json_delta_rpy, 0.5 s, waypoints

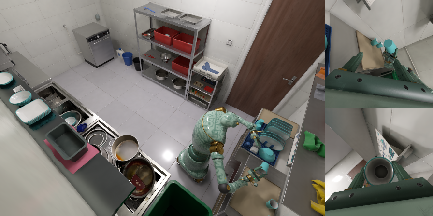R 541 -257 1029, 66 55 51, 74 -34 -58, 72. L 524 5 1019, 35 -92 -19, -60 -37 71, 88. Base. Camera -202 -1011 2499, -19 62 -76, 95 30 1

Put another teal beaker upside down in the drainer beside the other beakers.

{"right": {"position": {"x": -12.7, "y": 41.6, "z": 7.4}, "rotation": {"roll": -1.5, "pitch": -20.7, "yaw": 17.6}, "grip": 0.56}, "left": {"position": {"x": -14.9, "y": -72.1, "z": 17.9}, "rotation": {"roll": -12.3, "pitch": -2.0, "yaw": -2.7}}}
